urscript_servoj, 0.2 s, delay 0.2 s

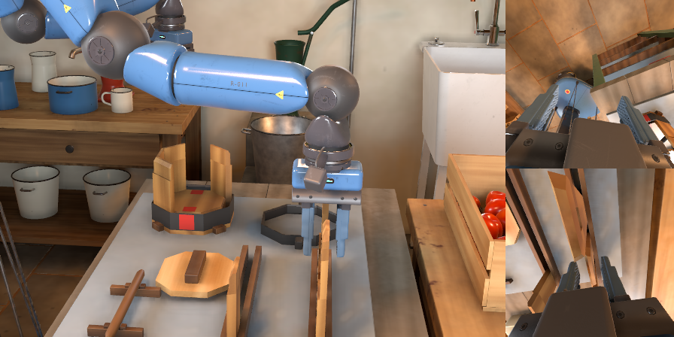R joints 47 32 57 0 -89 -103, 449 -613 136, 0 -1 -100, 83 -56 0, 36. L joints -7 20 89 0 -109 27, 545 157 203, 0 0 -100, 34 -94 0, 94. Torso joints 825. Base. Camera -122 -1425 603, 46 82 -34, 88 -48 1
servoj([0.8194, 0.5627, 0.9887, -0.0071, -1.5496, -1.7925]) # right
rq_move(158) # right
servoj([-0.1255, 0.3415, 1.5535, 0.0005, -1.8989, 0.4748]) # left
rq_move(0) # left
set_torso([0.825])
set_base([0.000, 0.000, 0.0000])

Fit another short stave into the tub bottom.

servoj([0.8200, 0.5666, 0.9553, -0.0075, -1.5178, -1.7957]) # right
rq_move(255) # right
